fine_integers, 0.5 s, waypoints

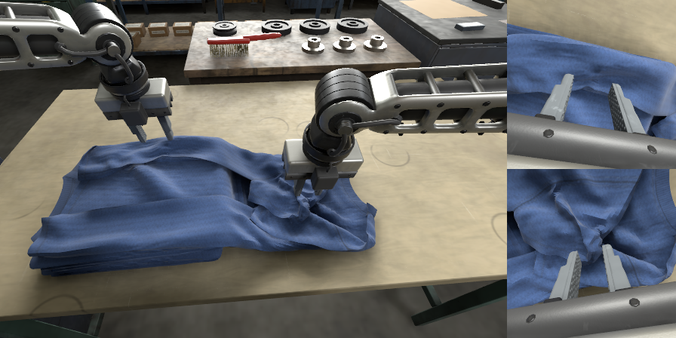R 391 -103 889, 14 0 -99, 4 -100 0, 28. L 503 205 926, 18 1 -98, 11 -99 1, 45. Base. Head 0 49. Camera 118 0 1255, 66 0 -75, 0 -100 0
39107,-10327,88854,-31314,-693,-2247,2820,50289,20527,92647,31208,1817,2778,4499,0,0,0,4,8497

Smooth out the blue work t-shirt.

41749,-13140,93195,-31333,-681,-2215,3306,52187,19350,96133,31219,1807,2764,4499,2,0,-1,3,8502
